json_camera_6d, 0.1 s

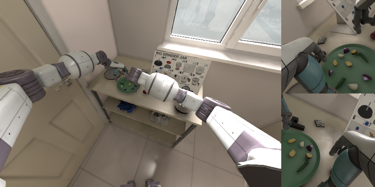R -8 -59 867, -9 59 80, 56 -64 53, 61, tips 22 3 153, 21 113 155, 8 54 93. L -166 -148 933, 9 67 74, -79 50 -35, 61, tips 21 -2 154, 22 -114 154, 8 -55 93. Base. Camera 1523, 0 -63 -78
{"right": {"position": [-0.008, -0.059, 0.867], "rotation": [-0.826, -0.495, 0.270, 0.556, -0.636, 0.535], "gripper": 0.061, "thumb": [0.022, 0.003, 0.153], "index": [0.021, 0.113, 0.155], "middle": [0.008, 0.054, 0.093]}, "left": {"position": [-0.166, -0.148, 0.933], "rotation": [0.602, 0.551, -0.578, -0.793, 0.495, -0.354], "gripper": 0.061, "thumb": [0.021, -0.002, 0.154], "index": [0.022, -0.114, 0.154], "middle": [0.008, -0.055, 0.093]}, "base": [0.000, 0.000, 0.000]}

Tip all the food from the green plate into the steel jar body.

{"right": {"position": [-0.017, -0.064, 0.879], "rotation": [-0.788, -0.536, 0.303, 0.609, -0.608, 0.509], "gripper": 0.061, "thumb": [0.022, 0.003, 0.153], "index": [0.022, 0.113, 0.154], "middle": [0.008, 0.054, 0.093]}, "left": {"position": [-0.191, -0.164, 0.957], "rotation": [0.776, 0.419, -0.472, -0.626, 0.606, -0.491], "gripper": 0.061, "thumb": [0.022, -0.002, 0.153], "index": [0.022, -0.114, 0.154], "middle": [0.008, -0.055, 0.092]}, "base": [0.000, 0.000, 0.000]}
